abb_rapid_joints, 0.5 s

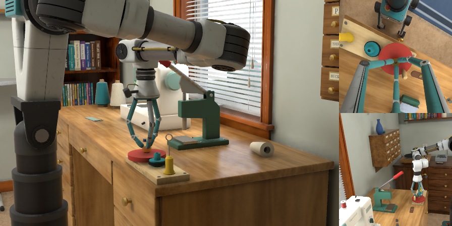R joints 78 9 -97 119 73 -90 30, 373 127 66, -1 0 -100, 16 99 -1, 15, tips 0 -13 198, 14 4 198, -11 9 198. Torso joints 343. Base. Camera -235 -1136 395, 47 87 -16, 88 -48 -1
MoveAbsJ [78.2,9.1,-96.9,119.3,73.4,-89.7,30.4], vmax, fine, tool0;
g_MoveTo 15.1;
Set_thumb [0.0,-12.7,198.1];
Set_index [14.4,4.3,198.0];
Set_middle [-10.5,9.4,198.3];
Set_torso [343.0];
Set_base [0.0,0.0,0.0];

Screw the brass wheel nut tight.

MoveAbsJ [70.8,9.4,-91.4,119.2,68.6,-96.7,99.3], vmax, fine, tool0;
g_MoveTo 0.3;
Set_thumb [0.0,-10.0,197.6];
Set_index [7.9,4.9,196.5];
Set_middle [-8.0,4.5,196.8];
Set_torso [343.9];
Set_base [0.0,0.1,0.0];
